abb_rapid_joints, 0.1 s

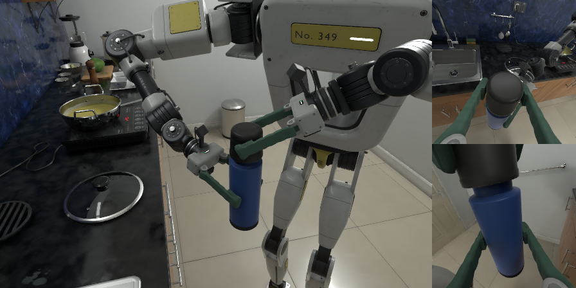R joints 93 57 -120 121 10 12 -122, 421 -76 179, 17 95 -26, 98 -18 0, 71. L joints 102 28 -83 136 -44 -36 -65, 421 -82 322, 37 -78 -50, -90 -43 0, 70. Torso joints 545. Camera 902 163 640, -71 -47 -52, -54 84 -3
T_ROB_R: MoveAbsJ [93.1,57.1,-119.8,121.4,10.0,11.7,-122.2], vmax, fine, tool0;
T_ROB_R: g_MoveTo 71.0;
T_ROB_L: MoveAbsJ [102.1,28.0,-83.4,135.5,-44.2,-36.2,-65.3], vmax, fine, tool0;
T_ROB_L: g_MoveTo 70.2;
Set_torso [544.6];

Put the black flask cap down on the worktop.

T_ROB_R: MoveAbsJ [93.3,57.2,-119.8,121.5,9.9,11.7,-122.2], vmax, fine, tool0;
T_ROB_R: g_MoveTo 62.2;
T_ROB_L: MoveAbsJ [104.4,27.9,-83.8,135.8,-44.5,-35.2,-63.2], vmax, fine, tool0;
T_ROB_L: g_MoveTo 60.7;
